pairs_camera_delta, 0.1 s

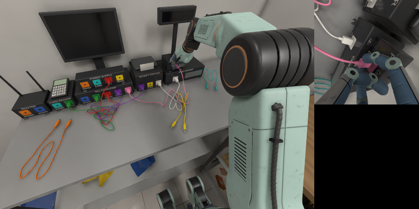R 117 -229 712, -18 23 96, -30 -94 17, 24, tips 0 28 102, 13 -8 141, -14 -8 142. Base. Head -21 47. Camera 491, 0 -68 -73

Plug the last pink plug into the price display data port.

position x=-3 y=-3 z=+4 grip=-15 thumb thumb_x=+0 thumb_y=+0 thumb_z=+0 index index_x=-24 index_y=+6 index_z=-10 middle middle_x=+24 middle_y=+5 middle_z=-9 | base forward=+0 left=+0 turn_left=+0.0
